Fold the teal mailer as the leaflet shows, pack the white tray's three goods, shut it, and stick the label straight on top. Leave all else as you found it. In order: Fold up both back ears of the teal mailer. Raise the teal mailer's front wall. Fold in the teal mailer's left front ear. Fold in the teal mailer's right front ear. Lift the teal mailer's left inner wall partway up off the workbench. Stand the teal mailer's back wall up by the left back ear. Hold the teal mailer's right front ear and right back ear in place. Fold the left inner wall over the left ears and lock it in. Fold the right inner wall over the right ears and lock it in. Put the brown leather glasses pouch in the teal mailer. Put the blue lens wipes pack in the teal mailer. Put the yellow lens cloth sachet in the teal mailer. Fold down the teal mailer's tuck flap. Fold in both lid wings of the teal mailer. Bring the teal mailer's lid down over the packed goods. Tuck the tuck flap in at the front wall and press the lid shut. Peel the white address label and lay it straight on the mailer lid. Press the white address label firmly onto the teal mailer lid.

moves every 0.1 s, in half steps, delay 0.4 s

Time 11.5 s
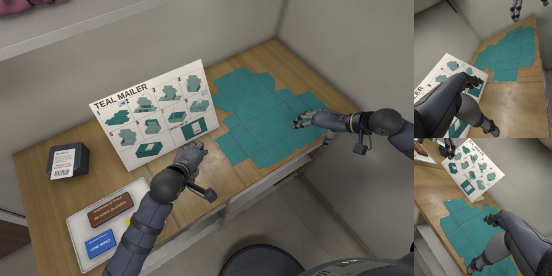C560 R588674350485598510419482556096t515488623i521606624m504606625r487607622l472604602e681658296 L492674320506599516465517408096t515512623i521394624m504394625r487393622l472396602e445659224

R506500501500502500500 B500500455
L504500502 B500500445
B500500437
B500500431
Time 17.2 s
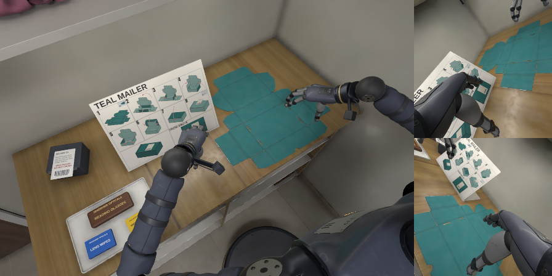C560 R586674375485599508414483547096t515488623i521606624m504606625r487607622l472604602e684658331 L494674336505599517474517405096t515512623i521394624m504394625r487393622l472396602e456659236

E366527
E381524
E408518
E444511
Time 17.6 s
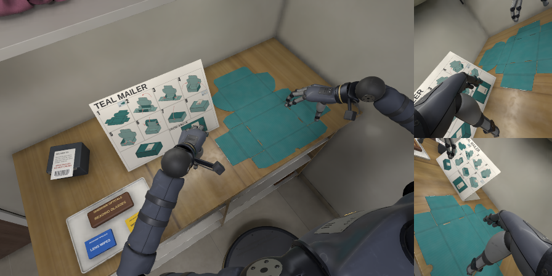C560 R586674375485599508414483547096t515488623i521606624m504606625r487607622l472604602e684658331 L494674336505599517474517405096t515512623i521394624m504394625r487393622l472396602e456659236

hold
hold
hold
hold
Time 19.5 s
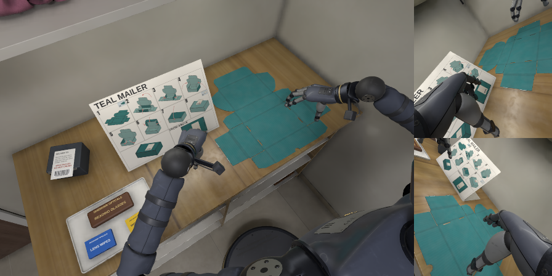C560 R586674375485599508414483547096t515488623i521606624m504606625r487607622l472604602e684658331 L494674336505599517474517405072t515512623i515395624m506456578r490460570l479461561e456659236

Ri499500500m500491500r500498500
Ri497500500m500470494r500475500l501490505
Ri495500500m501447474r501445484l504460505
Ri495500500m502448453r502440459l507437484
Rm502468456r502460446l506447458
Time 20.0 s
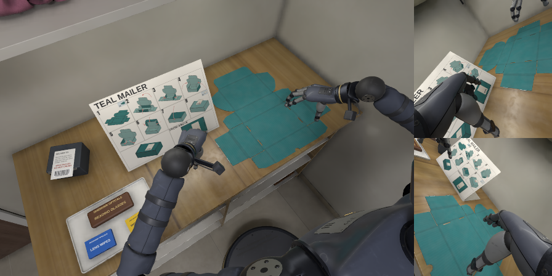C560 R586674375485599508414483547096t515488623i521606624m504606625r487607622l472604602e684658331 L494674336505599517474517405072t515512623i515395624m506457574r490460567l479461560e456659236

Rl503474456
Rl501496471
hold
Rr500500498
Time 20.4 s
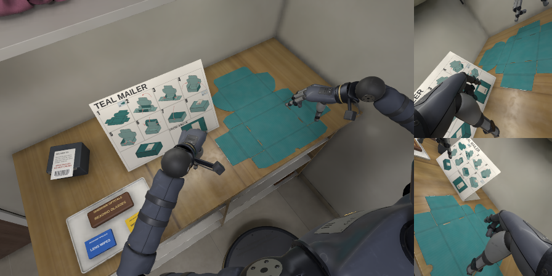C560 R586674375485599508414483547077t515488623i517605624m505554601r488554607l476565607e684658331 L494674336505599517474517405072t515512623i515395624m506457574r490460566l479461560e456659236

Rl500500498
hold
Rt500501500i500498501 Lt500499500i500502501
R516512507500492500500t500509502i500485502 L524512505500504500500t500491502i500515502
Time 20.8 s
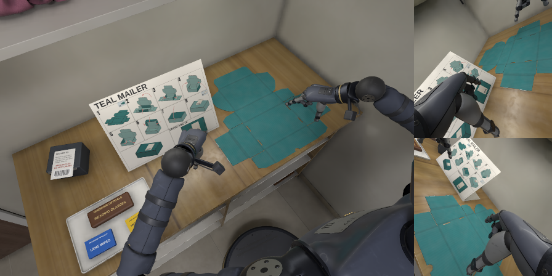C560 R586674375485599508414483547072t515488623i515605624m506543575r490540567l479539562e684658331 L494674336505599517474517405072t515512623i515395624m506457574r490460566l479461560e456659236

R543532520500480498500t500511501i500483499 L559530513500510500500t500489501i500517499
R563546529500472498500t500514500i500486497 L585542519498514502500t500486500i500514497
R566548532500470500500t500512496i500490488 L591544521498516502500t500488496i500510488
R564548531500470500500t500511490i501490484 L591546519500516500500t500489490i501510484
R563548529500470498500t500512484i500494490 L587546519500516500500t500488484i500506490
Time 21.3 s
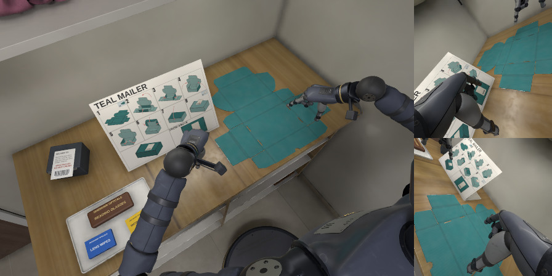C560 R588676376485599508411483543063t515492624i515597626m506543575r490540566l478539560e685657331 L497676337505599516472517405063t515508624i515403626m506457574r490460566l479461560e457660237

R561546527500470498500t500509486i500497493 L587546517498516500500t500491486i500503493
R563546529500470498500t500505492 L587544519498516502500t500495492
R561550529500470498500t499501500i500498499m500500499 L589546519498516502500t499499500i500502499
R557550527500472498500t500506500i501493498m500500497r500500498l501501498 L589546519500516500500t500494500i501507498m500500498r500500497l500500498
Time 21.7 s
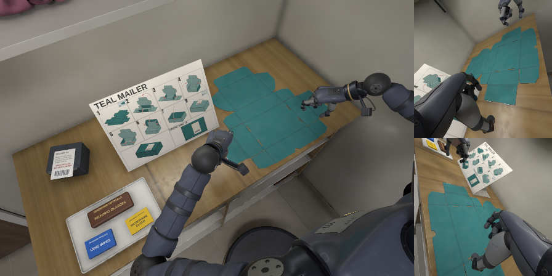C560 R603687383485599504404484523038t516509618i516579612m506543575r490540566l478539560e692653326 L517686341506599515461516409038t516491618i516421612m506457574r490460566l479461560e464669247

R547550521500476498500t500502499i500498499m500500499r501500500l501500499 L577548516500514500500t500498499i500502499m500500499r500500499l500500499
R533552516500482498500t501507497i501495498m500500498r500500498l501501498 L559552511500510500500t501493497i501505498m500500497r500500498l500499498
R522556509500488498500t500497498i499504500m500500502r500500501l500500501 L536560506500506500500t500503498i499496500m500500501r500500501l500500501
R510558505t500497500r500500501 L516566503t500503500
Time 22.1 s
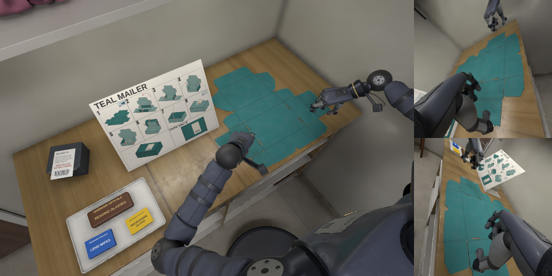C560 R616697389485599500401485502030t515515609i516578608m506543574r490540566l478539560e691655326 L536696345507599512450514414030t515485609i516422608m506457574r490460566l479461560e474677257

R502544500 L504550500
Rt500498500 L500522498t500502500r500500501
R500502500 L498504498
R500500500
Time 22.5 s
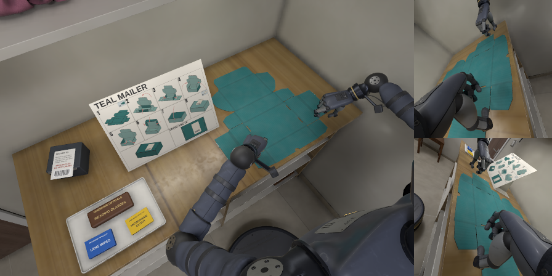C560 R623709392485599498402485490025t516519607i516575607m506543573r490540565l479539559e686659328 L548709347507599511444513418025t516481607i516425607m506457573r490460565l479461559e482683262

hold
R498508500 L500508502
R496518500 L500520502
R496524500 L502524502
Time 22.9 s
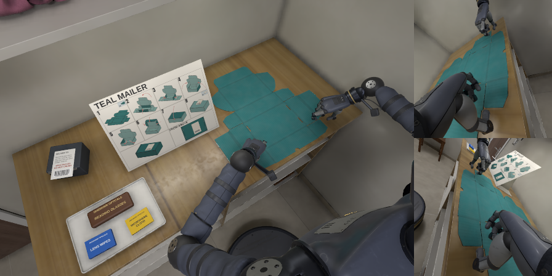C560 R623713392486599499402486490029t516516607i516578607m506543575r490540566l479539560e685661327 L548713347507599511445514418029t516484607i516422607m506457574r490460566l478461559e484684259

R498520500 L502518502
R500510498 L500510502
R500504498 L500504500
hold
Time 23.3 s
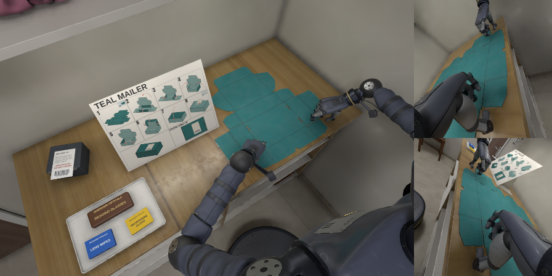C560 R622716392486599499402486490029t516516607i516578607m506543575r490540566l479539560e684662327 L548716347507599511445514418029t516484607i516422607m506457574r490460566l478461559e484685259

hold
hold
R494502498 L506502504
R488502493 L510502507
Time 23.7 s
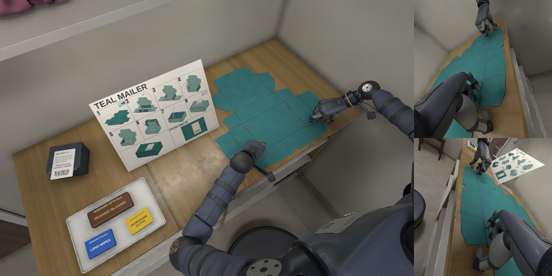C560 R622718392486599499402486490029t515516607i516578607m506543575r490540566l479539560e683663327 L548718348507599511445514418029t516484607i516422607m506457574r490460566l478461559e485685259

R488502493t501500500 L510500507
R492500494500502500500 L506500504500502500500t501501500
R495500482500504500500 L500500498500504498500
R500500466500508500500t501500500 L495500490500508498500t501500500
R503500452500512502500t502500500 L491500483502512500500
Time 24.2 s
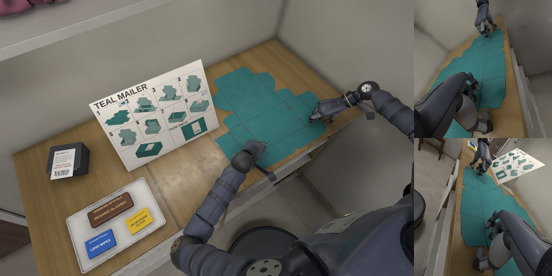C560 R621718391486599499401486490029t515516607i516578607m506543575r490540566l479539560e683664327 L549718348507599511444514418029t515484607i516422607m506457574r490460566l478461559e486685260

R503502444500514502500 L489500481502514500500
R501502442498514500500 L487500483500514498500
R501502442498514500500 L487502485500514498500
R499500448500514502500t503501500 L489502485500514500500t501499500
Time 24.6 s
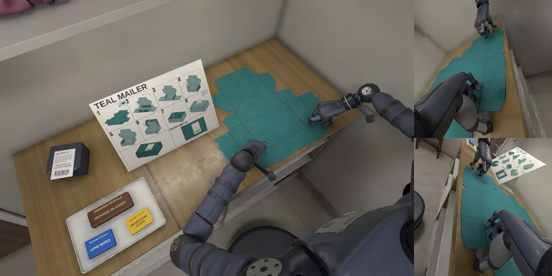C560 R621718388487599500401487493030t515516607i516578607m506543575r490540566l479539560e686663324 L549718348508599511442513420030t516485607i516422607m506457574r490460566l478461559e484685260

R498500458500512502500 L493502488500510500500
R497500476 L496502494500506500500
hold
Rt502502499 L502502500t502499499
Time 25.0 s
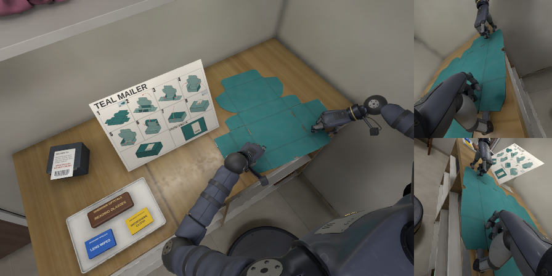C560 R621718376487599501401487503030t515515607i516578607m506543575r490540566l479539560e696658315 L546718344509599510434514426030t516485607i516422607m506457574r490460566l478461559e479682258

hold
R498500498 L502500500
R504498500t501502499 L494498498
R509492511e504488504 L486492501
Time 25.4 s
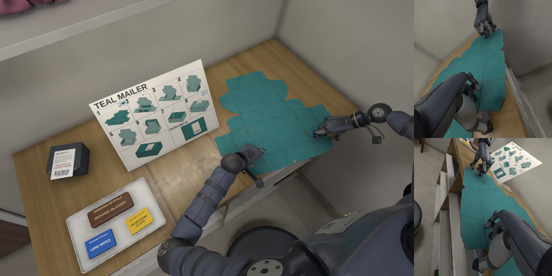C560 R622718371486599502401486508030t516515608i516578607m506543575r490540566l479539560e700654311 L545718343509599510430513430030t515484607i516422607m506457574r490460566l478461559e477680257

R502472538 L475472527t501500500
R488456565t499499500 L467456560t499501500
R475470587 L463470584
R467492598 L463490598
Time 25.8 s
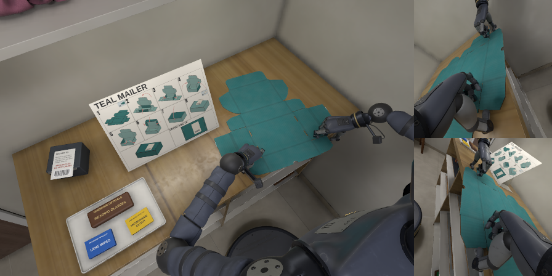C560 R622718371486599501401486508029t517517607i516578607m506543575r490540566l479539560e700654311 L544718342509599510430513430029t517483607i516422607m506457574r490460566l478461559e477680257

R463500602500502500500t499499500 L465500602
R463500602 L465500600
R463500600 L463500598
R463502598 L463502598
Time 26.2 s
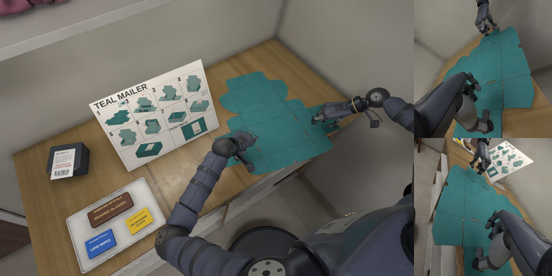C560 R619711386486599501401486508029t517517607i516578607m506543575r490540566l479539560e694657319 L537711356510599510430514430029t516484607i516422607m506457574r490460566l478461559e476676265

R467508590 L467510590
R474514575 L472514577
R486510543 L484510543
hold
